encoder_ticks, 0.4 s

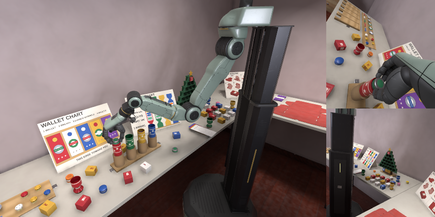R joints -20 27 91 -12 -83 7, 704 201 186, 2 -11 -99, 99 16 0, 30, tips 19 30 148, 31 78 150, 8 80 150, -14 52 68. Torso joints 699. Base. Camera 421 973 727, 2 -91 -42, -100 -1 -2
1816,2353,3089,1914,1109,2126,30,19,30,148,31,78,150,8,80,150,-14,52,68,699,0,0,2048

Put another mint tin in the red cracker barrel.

1815,2353,3088,1914,1109,2127,28,19,30,148,31,78,150,8,80,150,-14,51,68,699,0,0,2048
